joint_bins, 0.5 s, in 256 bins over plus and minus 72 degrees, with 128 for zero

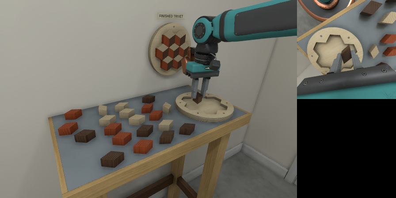R joints -13 -18 120 1 78 12, 458 96 78, 0 1 -100, -1 100 1, 29. Camera -51 461 342, 85 -28 -44, -30 -95 2

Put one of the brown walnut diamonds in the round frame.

149 132 126 129 127 91 54
